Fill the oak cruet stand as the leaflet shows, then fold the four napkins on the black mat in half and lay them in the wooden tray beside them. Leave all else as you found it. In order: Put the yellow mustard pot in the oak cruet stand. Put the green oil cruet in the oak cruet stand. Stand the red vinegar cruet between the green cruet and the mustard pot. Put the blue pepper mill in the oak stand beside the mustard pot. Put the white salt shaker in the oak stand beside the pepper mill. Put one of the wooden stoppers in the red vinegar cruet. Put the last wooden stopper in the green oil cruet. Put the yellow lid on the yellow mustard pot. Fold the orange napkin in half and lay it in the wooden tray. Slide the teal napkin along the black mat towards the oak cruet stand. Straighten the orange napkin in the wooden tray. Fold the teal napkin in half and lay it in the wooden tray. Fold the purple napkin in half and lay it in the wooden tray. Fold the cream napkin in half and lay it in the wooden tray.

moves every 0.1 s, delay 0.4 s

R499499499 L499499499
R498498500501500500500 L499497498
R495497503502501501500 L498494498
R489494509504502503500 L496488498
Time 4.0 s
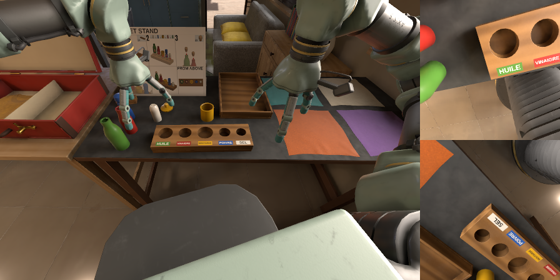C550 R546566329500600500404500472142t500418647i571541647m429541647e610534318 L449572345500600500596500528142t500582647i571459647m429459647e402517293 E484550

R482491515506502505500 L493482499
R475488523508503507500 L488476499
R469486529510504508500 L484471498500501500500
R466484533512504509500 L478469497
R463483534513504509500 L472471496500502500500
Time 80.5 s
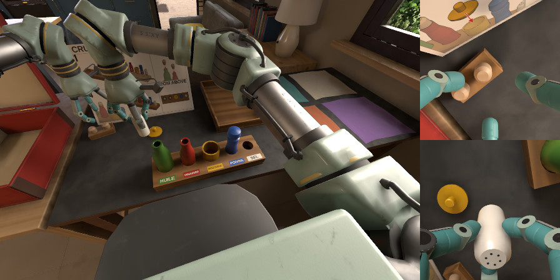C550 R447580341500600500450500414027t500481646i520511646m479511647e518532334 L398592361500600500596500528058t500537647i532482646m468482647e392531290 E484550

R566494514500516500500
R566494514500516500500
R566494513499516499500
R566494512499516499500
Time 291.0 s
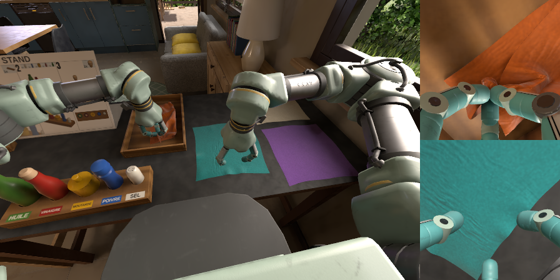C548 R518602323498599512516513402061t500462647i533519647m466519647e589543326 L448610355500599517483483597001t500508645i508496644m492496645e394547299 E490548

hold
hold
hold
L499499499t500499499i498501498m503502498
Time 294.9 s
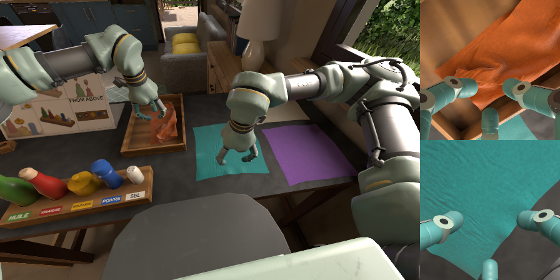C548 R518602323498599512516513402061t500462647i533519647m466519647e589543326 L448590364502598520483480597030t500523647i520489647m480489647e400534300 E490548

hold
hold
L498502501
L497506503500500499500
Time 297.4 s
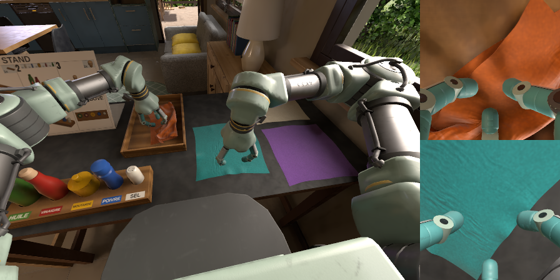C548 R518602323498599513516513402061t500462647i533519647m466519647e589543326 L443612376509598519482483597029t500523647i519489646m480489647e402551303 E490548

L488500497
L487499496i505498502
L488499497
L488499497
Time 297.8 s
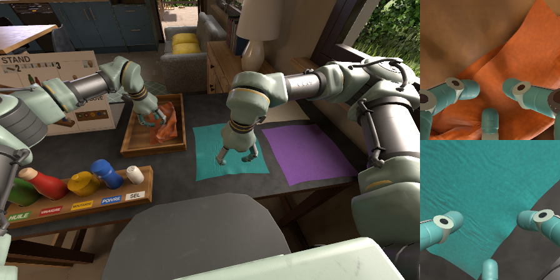C548 R518602323498599512516513402061t500462647i533519647m466519647e588543326 L441612375509598519482483597028t500523647i517490646m480489647e400551303 E490548

L488500497i506497502
L488500497
L488500497
L490500497i506497502
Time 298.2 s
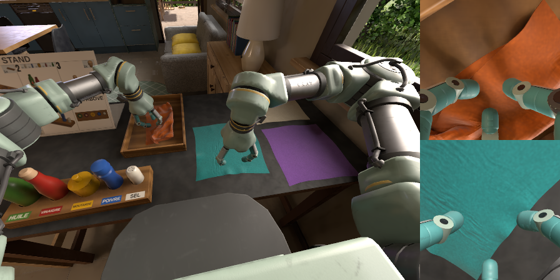C548 R518602323498599512516513402061t500462647i533519647m466519647e589543326 L437612375509598519482483597028t500523647i518489646m480489647e398551301 E490548

L491500497
L494499498i506497502
L496498498i506497502
L498493499
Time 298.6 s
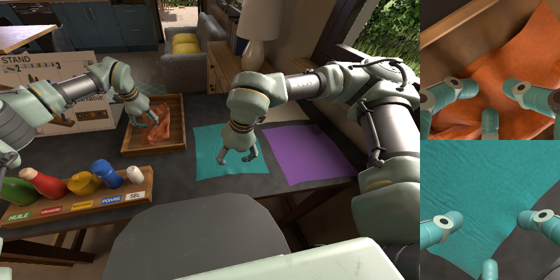C548 R518602323498599512516513402061t500462647i533519647m466519647e588543326 L433612374509598519482483597029t500523647i519489646m480489647e396551300 E490548

L499488499
L501483500501500500500
L502479503502500501500i498501500
L505480510504500502500i496502499
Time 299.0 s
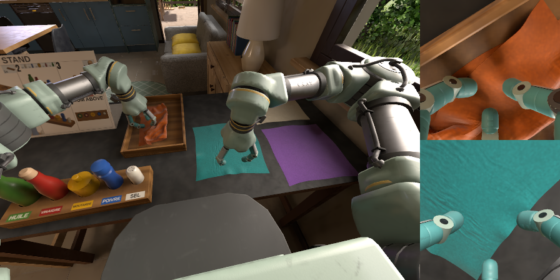C548 R518602323498599512516513402061t500462647i533519647m466519647e589543326 L432612374509598519482483597031t500523647i522488647m480489647e395551299 E490548

L507482519507499503500
L509487527510499504500
L510488533512499505500
L511490535513499505500
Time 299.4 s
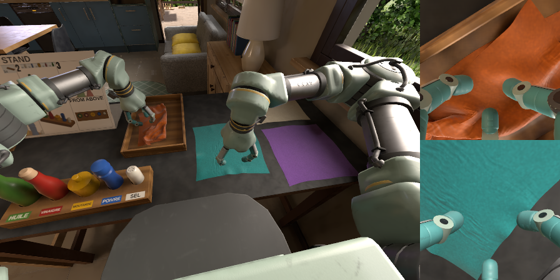C548 R518602323498599512516513402061t500462647i533519647m466519647e589543326 L432606375509597521482481596032t500523647i523487648m480489647e396548299 E490548

L511490536513499505500
L511490536514499505500
L512490536514499505500
L512491536514499505500
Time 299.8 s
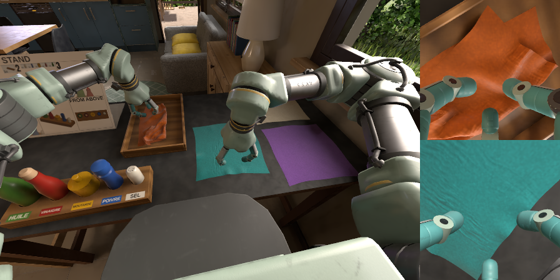C548 R518602323498599512516513402061t500462647i533519647m466519647e589543326 L435603385504595532482469593031t500523647i521488647m480489647e401546303 E490548

L511491533513499505500
L509493527510499504500
L506494519508499503500
hold
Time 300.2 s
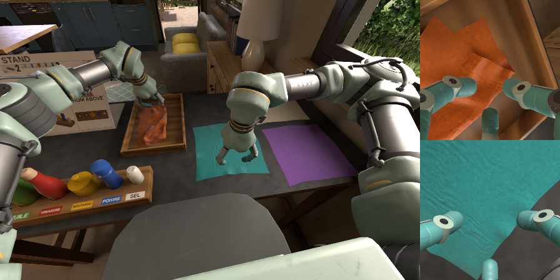C548 R518602323498599512516513402061t500462647i533519647m466519647e589543326 L439600398498589545483455588030t500523647i521488647m480489647e409547307 E490548

L501497504
hold
L500499499
hold
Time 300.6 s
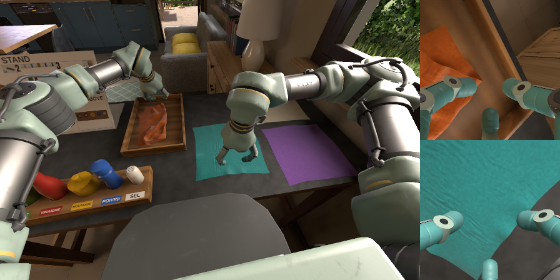C548 R518602323498599512516513402061t500462647i533519647m466519647e588543326 L441598406494584553484446583030t500523647i521488647m480489647e415548309 E490548

hold
R496497501t500509500i493496500m507496500 Lt500503500i502499500m497498500
R491495503501500501500t500513500i490494500m510494500
R482491508502499502500t500513500i489494500m510494500
R474487513504499503500t500506500i495498500m505498500 L500500498
R465482518505499503500t500503500i495498500m505498500
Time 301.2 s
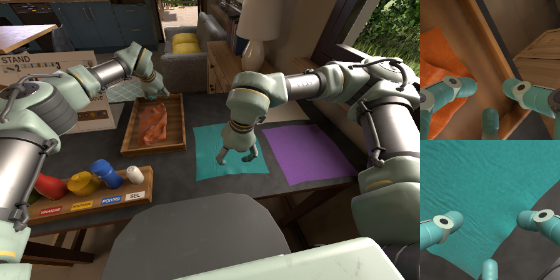C548 R518602323498599512516513402058t500463647i532518647m467519647e588543326 L441598406494584554484446582031t500523647i521488647m480488647e415548310 E490548

R459479521506498504500t500504499i496498499m504498499 L500501498
R455478523506498504500t500506497i493495497m507496497 L500501499
R454479523507498504500t500499500i499499500m501499500 L501501499
R454483524507499504500t500497501 L501502498
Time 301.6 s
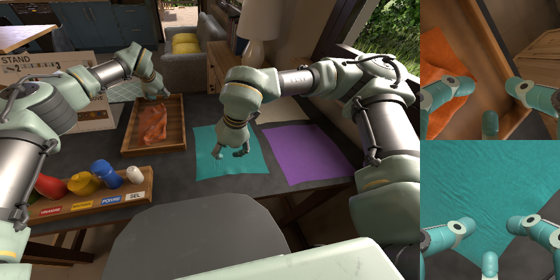C548 R511598327495599516517516403036t500475647i523514647m477514647e583541328 L441598406494584554484446582036t500526647i522487647m477487647e415548310 E490548

R454488524507499503500 L501502498499499500500
R455495524508500503500 L501503498
R455501524508500502500 L502503498
R456505524508500502500 L502504498
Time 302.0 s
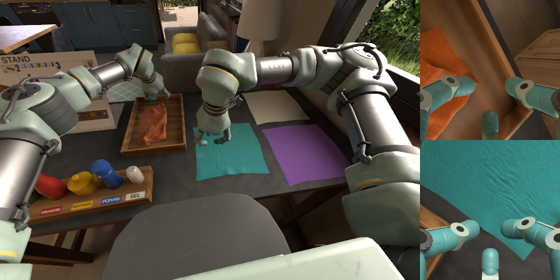C548 R496592335491597522518523404029t500477646i519511646m480512646e571537330 L441599406494584554484446582036t500526647i523487647m477487647e416549310 E490548

R456508524508500502500 L502503498500499500500
R456508524508500501500 L502503498
R456509524508499501500 L502503498
R458509523507499501500 L502504498
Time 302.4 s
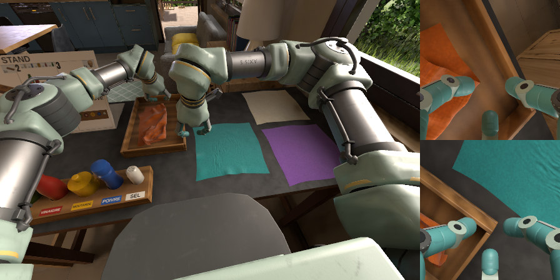C548 R482592343489595530517531407031t500476647i520512647m479512646e558537332 L442601406494584553483446583036t500526647i523487647m477487647e417549310 E490548

R461510522507500501500 L501503498
R466511520506500501500 L501503498
R472512516 L501502498499499500500
R478513513503500501500 L502501498
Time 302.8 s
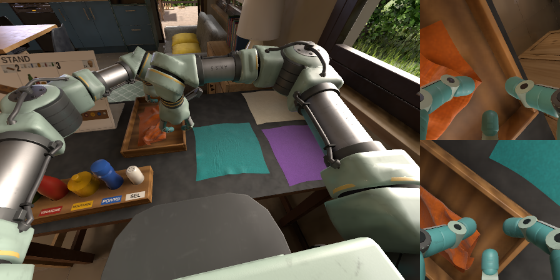C548 R467595351488592537518539410031t500476647i520512647m479512646e545539332 L442602406493584553483446583036t500526647i523487647m477487647e417550310 E490548

R484514510 L502501498
R488514508
R491513507 L501500499
R493509504 L501499499
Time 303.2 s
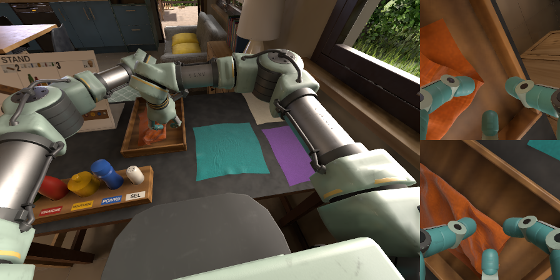C548 R457599358487590542517543412032t500476647i520512647m479512646e535542331 L442604406493585553482447583036t500526647i523487647m477487647e418551310 E490548

R495506503
R498502501 L501499498
hold
hold
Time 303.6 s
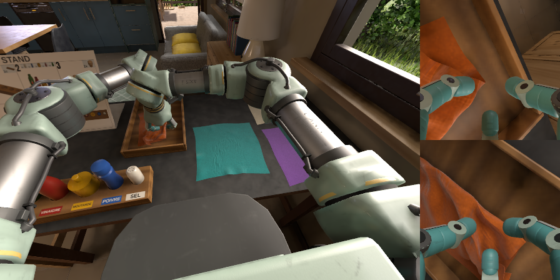C548 R453604360487590542517544412032t500476647i520512647m479512646e531546331 L443604406493585552482447583036t500526647i523487647m477487647e418551310 E490548

hold
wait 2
L502498498
hold
hold
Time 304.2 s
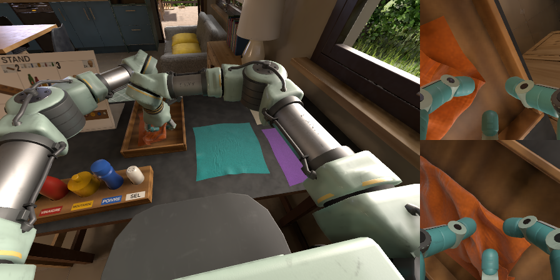C548 R453605361487590542517544412032t500476647i520512647m479512646e531547331 L443604406493585552482447583036t500526647i523487647m477487647e418551310 E490548

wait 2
R501500499 L501499498
R501502499 L500501497
R501506498 L500505496
R501508497500500499500 L499508496500500501500
R500510497 L499510496
R500511497 L499510496
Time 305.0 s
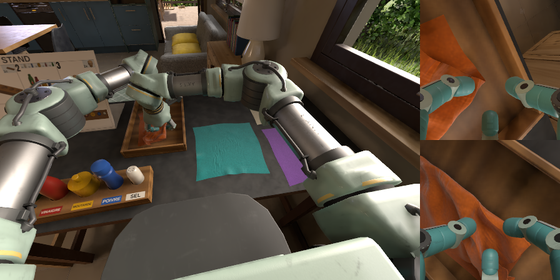C548 R453605361487590542517544412032t500476647i520512647m479512646e531547331 L443604406493585552482447583036t500526647i523487647m477487647e418551310 E490548

R500510498 L499510496500500501500
R501508498 L500508496
R501506498 L500506497
R501505498 L501504498
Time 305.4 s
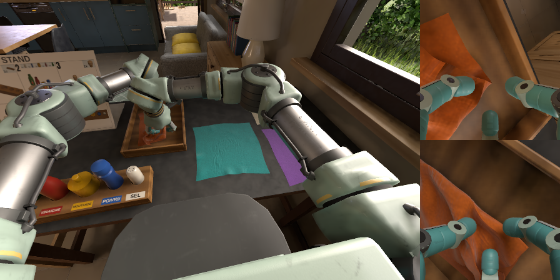C548 R453608360488590542517544412032t500476647i520512647m479512646e530549331 L442608405492585552482447583036t500526647i523487647m477487647e417553310 E490548

R501504499 L501503498
hold
L501500498
hold
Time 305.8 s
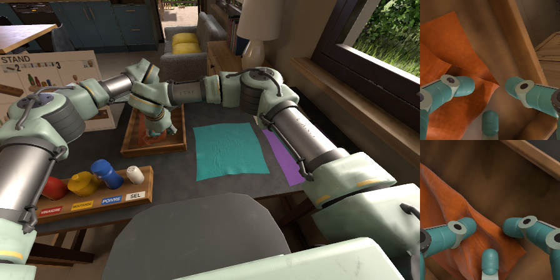C548 R453611360488590542518544412032t500476647i520512647m479512646e530550331 L442610404492585552483447583036t500526647i523487647m477487647e417554310 E490548

hold
R501499498t500506500i496498500m504498500 L501499498t500495500i495503500m505503500
R502499498 L502499498
R503499498t500506500i496498500m504498500 L503500498t500495500i495503500m505503500
R504499499t500504500i496498500m504498500 L504499498t500495500i495503500m505503500
R504499498t500504498i496497498m504498498 L505499498t500498499i496502498m504502498
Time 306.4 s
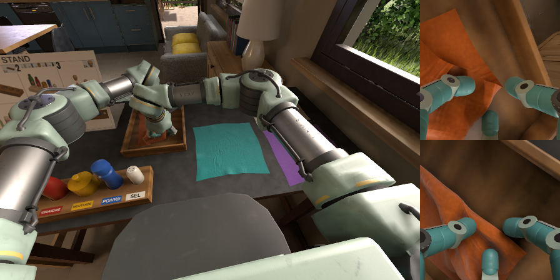C548 R453612360488590542518544412031t500476647i520512647m479512646e530551331 L442611404492585552483447583036t500526647i523488647m477487647e417555310 E490548

R504499498t500506498i493496497m507496497 L505499498t500494497i492504496m508504496
R504499498t500506498i493496497m507496497 L505499498t500499500i497501499m502501499
R504499498m505497498 L504499497t500496499i495502498m505503498
Lt500497500i496502499m504503499
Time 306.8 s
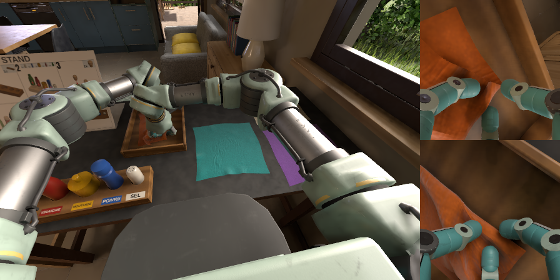C548 R453612360488590542517544412020t500483647i516509647m484509647e531551331 L443612404492585552482447583022t500519647i517491647m483490647e417555310 E490548

R502499499i499500500m500500501
Rt500499500i501501501m499501501 Lt500501501i502499502m498499502
Rt500499501i502501502m498501502 Lt500503502i505497503m495497503
Rt500498501i503501502m498501501
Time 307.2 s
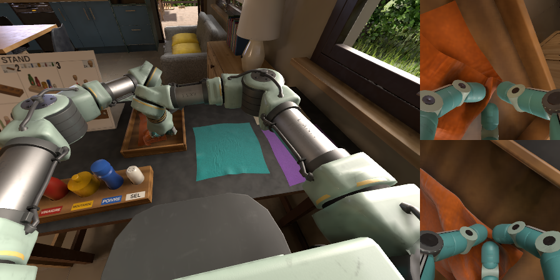C548 R454612359488590542518544412005t500489645i509505644m491506644e531551331 L444612404492585552483447583012t500516645i511493645m488493645e417555310 E490548

Rm498501501
hold
Rt500502499i498499499m502499499 L501499499t500494500i496503500m504502500
R502499499t500504499i495498498m505497498
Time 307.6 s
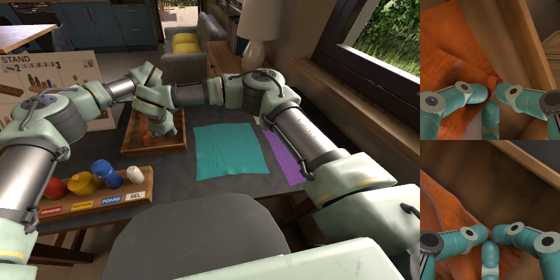C548 R454612359488590542518544412007t500489645i510506645m490506645e531551331 L444612404492585552483447583013t500516646i512493646m488493646e417555310 E490548

L503499498t500494500i495503500m505503500
R503499498 L503499498t500494500i495503500m505503500
R504499498t500502500i497498499 L504499497t500494500i495503500m505503500
R504499498t500502499m503499499 L504499497t500494500i495503500m505503500
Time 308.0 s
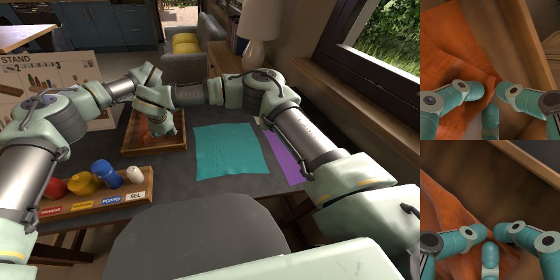C548 R454612359488590542518544412006t500489645i510505645m490506645e532551331 L444612404492585552482447583010t500513647i512494647m488493647e417555310 E490548

R504499498 L504500497t500492499i493504499m506503499
R503500498t500502499 L504500498t500497498i497502498m507503499
R503500498m504499499 Lm507504499
L503501498t500491496i490505495m507504496
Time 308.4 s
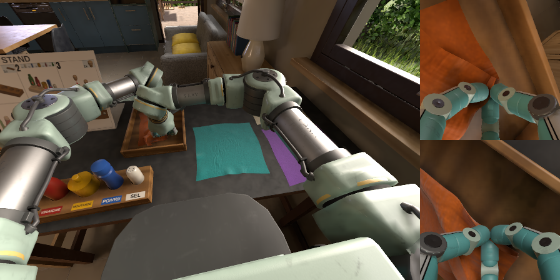C548 R455612359488590542517544412002t500492645i508504644m491504644e532551331 L445612404492585552482447583003t500509648i509495648m492496648e417555310 E490548

Ri497498498 Lt500488495i486507493m510505493
Ri496498498
Rm504499498
hold
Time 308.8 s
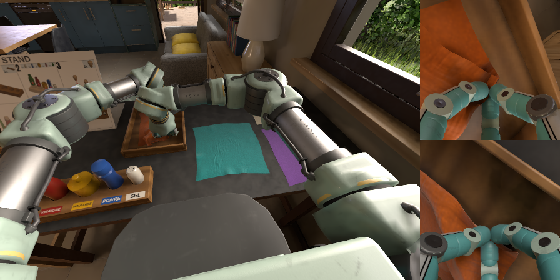C548 R456613359488590542518544412002t500492645i508504645m492504645e533551332 L446612404492585552482447583001t500508648i510496649m495498649e418555310 E490548

Rt500502499 Lt500489495i486507493
R501497499t500505498i493496496m507497496 L501499498t500487493i483509490m513506491
R501495499i492496496 L501497498t500486493i482509490m514507491
R501493499 L501495498
R501490499t500505498m508496496 L501491499
R501489499 L501488499
R501487499 L501487499
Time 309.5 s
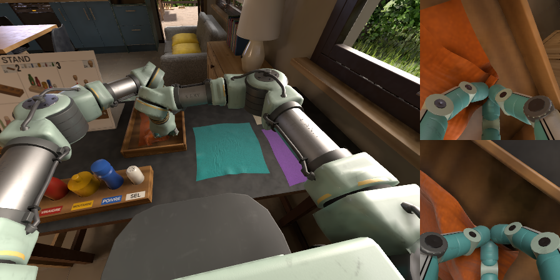C548 R456612359488590542518544412001t500492645i508504645m492504645e533551332 L446612403492585552483447583000t500507648i510495649m494498648e418555310 E490548

R501488499i492496496 L501488499
R500490499t500505497 L500490498
R500493499
Rt500506497 L500495498
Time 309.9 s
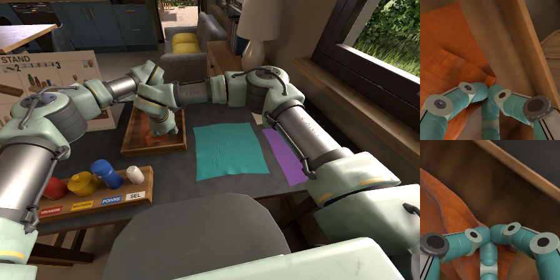C548 R456610359488590542517544412000t500493645i507503645m492503645e533549331 L446610403492585552482447583000t500506648i509494649m494497648e418553310 E490548

hold
hold
hold
R501497499m509497495 L501497499
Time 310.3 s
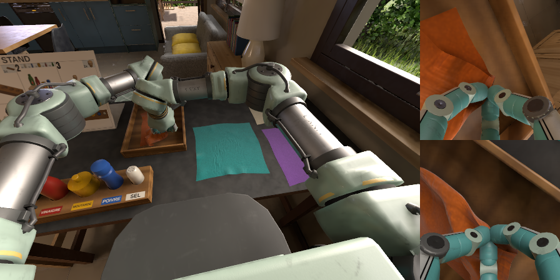C548 R456607359488590542518544412000t500493645i507503645m491503645e533548331 L446607403492585552483447583000t500506648i509494649m494497648e417552310 E490548

R501495499 L501494499
R501491498499501500500 L501490499
R501487497499501501500 L501486499500501499500
R501482497498502502500 L501482499
R500480496497502502500 L501480500501501498500
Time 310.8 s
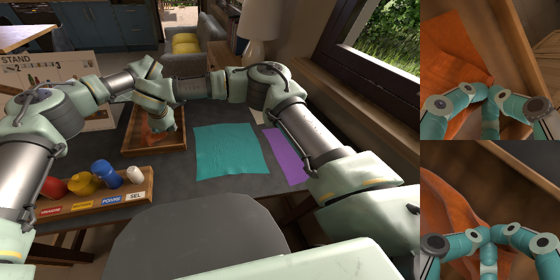C548 R456607359488590542518544412000t500493645i507503645m491503645e533547331 L446607403492585552482447583000t500506648i509494649m494497648e417552310 E490548

R500478496497502502500 L502478500501501498500
R501478496497502502500 L502477500
R502477497497502502500 L503477500500502499500
R503477497 L504478500500501498500
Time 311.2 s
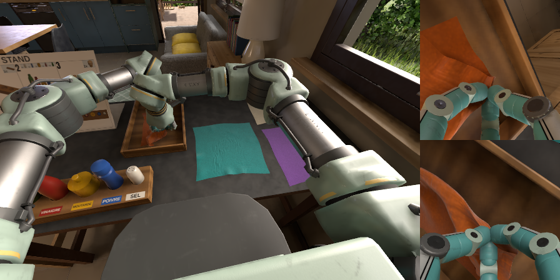C548 R456603358487590541516543411000t500493645i507503645m491503645e534545331 L446603403493585552483447583000t500506648i509494649m494497648e417549310 E490548

R506478498498501501500 L507478500501501498500
R508478498498500501500 L509477501501501498500
R510477499498500501500 L511477501501500498500
R511477499498500501500 L512478501501500498500
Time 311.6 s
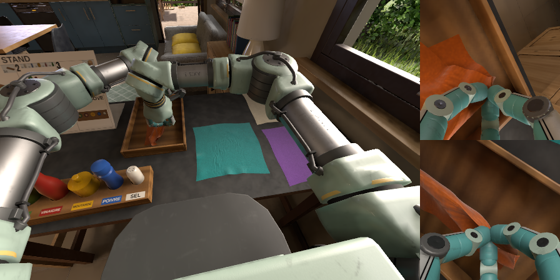C548 R456596357486591538513540409000t500493645i507503645m491503645e535541331 L447596404495585553483447583000t500506648i509494649m494497648e417546310 E490548

R512477500 L513477501501500498500
R512477500498500500500 L512478501501500498500
R512478499 L512478501501500498500
R512477499498500500500 L512478501501500498500
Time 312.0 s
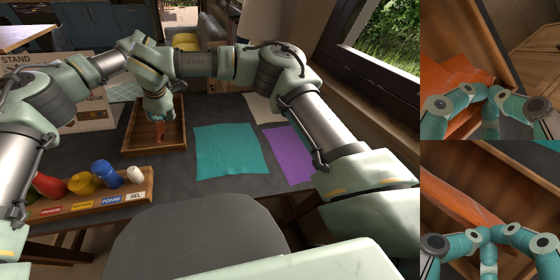C548 R458590357486592536512538408000t500493645i507503645m491503645e538537331 L449589405497584554482447583000t500506648i509494649m494497648e419542310 E490548

R512477500 L513477501501500497500
R512478500498500500500 L512478501
R511479499 L511479501501500498500
R510482499 L510481501501500498500
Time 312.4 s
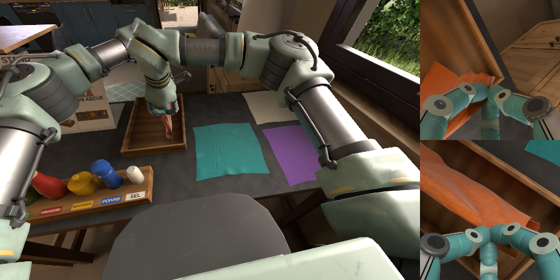C548 R462583357485593535512536408000t500493645i507503645m491503645e541532330 L453583406499584554481447582000t500505648i509494649m494497648e422539310 E490548

R507485499499500500500 L508485501
R505489499 L505490500501500499500
L503494499i483511490
hold
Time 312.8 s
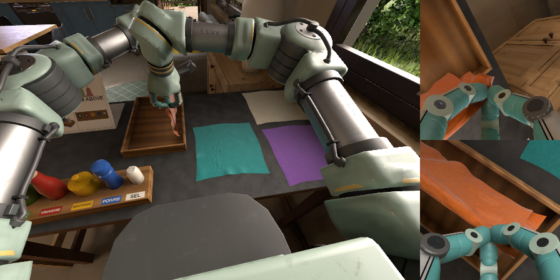C548 R466576357485593533512535407000t500493645i507503645m491503645e544528330 L457576406502584555479447582000t500505648i509494649m494497648e426536311 E490548

hold
hold
hold
hold
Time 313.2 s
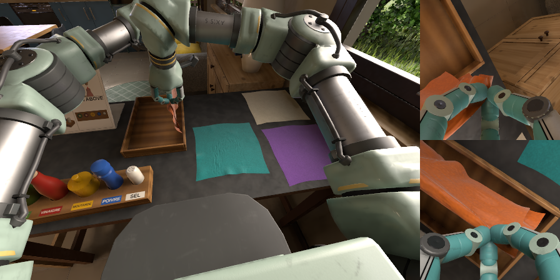C548 R467573358485593532512534407000t500493645i508503645m492503645e545526329 L459573407503583556479446582000t500505648i509494649m494497648e427534311 E490548

hold
Ri491496495
hold
hold
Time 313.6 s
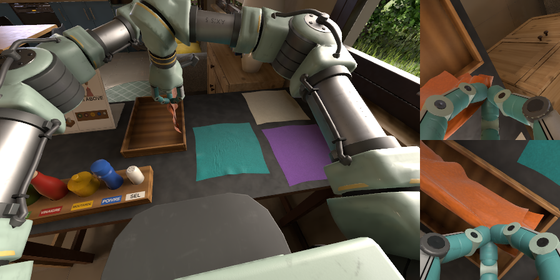C548 R467573358485594532512534407000t500493645i508503645m492503645e545526329 L459573407503583556479446581000t500505648i509494649m494497648e427534311 E490548

hold
hold
hold
hold
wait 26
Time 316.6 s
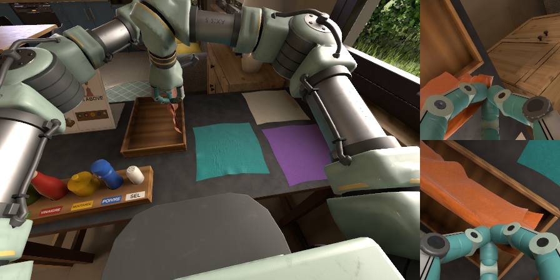C548 R467573358485594532512534407000t500493645i508503645m492503645e545526329 L459573407503583556479446581000t500505648i509494649m494497648e427534311 E490548

hold
hold
hold
hold
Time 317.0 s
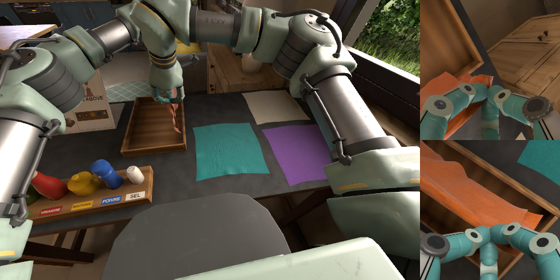C548 R467573358485594532512534407000t500493645i508503645m492503645e545526329 L459573407503583556479446581000t500505648i509494649m494497648e427534311 E490548

hold
hold
hold
hold
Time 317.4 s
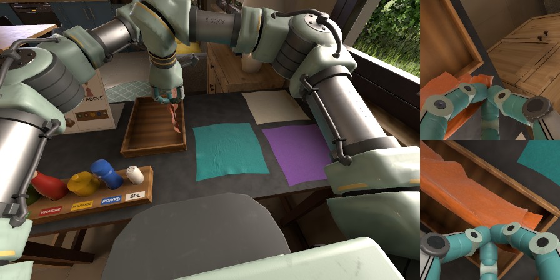C548 R467573358485594532512534407000t500493645i508503645m492503645e545526329 L459573407503583556479446581000t500505648i509494649m494497648e427534311 E490548

hold
hold
hold
hold
hold
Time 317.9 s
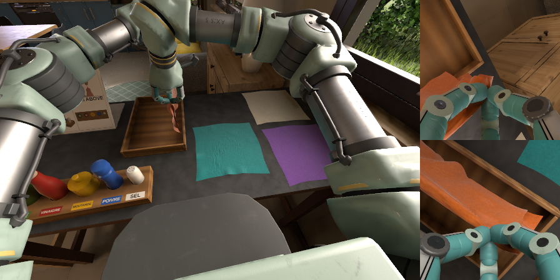C548 R467573358485594532512534407000t500493645i508503645m492503645e545526329 L459573407503583556479446581000t500505648i509494649m494497648e427534311 E490548

hold
hold
hold
hold
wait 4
